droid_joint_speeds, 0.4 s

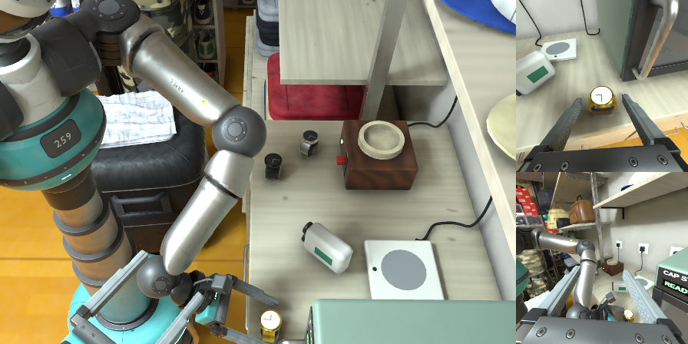R joints 41 33 -14 89 -56 87 -47, 413 -66 330, -13 99 -7, 97 11 -19, 80. L joints 77 8 -121 92 -149 95 135, 477 67 35, 69 43 -58, 54 -84 1, 76. Torso joints 302. Camera 684 -202 912, -40 47 -79, 76 65 0

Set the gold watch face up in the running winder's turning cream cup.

[0.00, 0.00, 0.00, 0.00, 0.00, 0.00, 0.00, 0.00, -0.02, -0.01, -0.01, -0.04, -0.02, -0.03, 0.00, 0.05, 0.000]
